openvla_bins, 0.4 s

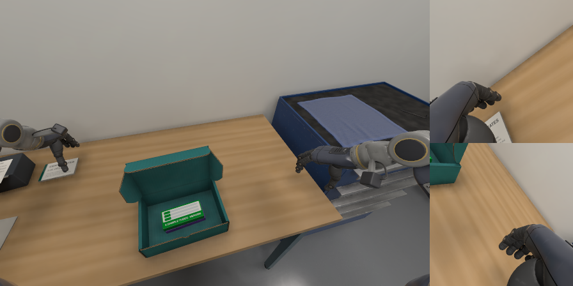R 297 104 538, -1 71 70, -67 -52 52, 73, tips 15 3 125, 21 91 125, 4 91 126, -12 91 122, -27 89 109. L -508 44 627, 0 72 70, 26 67 -69, 96, tips 15 12 123, 21 -104 125, 4 -106 125, -12 -107 122, -28 -103 103. Base. Camera 582, 0 -71 -70

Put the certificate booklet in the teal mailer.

128 128 128 128 128 128 194 128 128 128 128 128 128 128 128 128 128 128 128 128 128 128 61 131 151 128 120 121 254 128 128 128 128 128 128 128 128 128 128 128 128 128 128 128 128 128 128
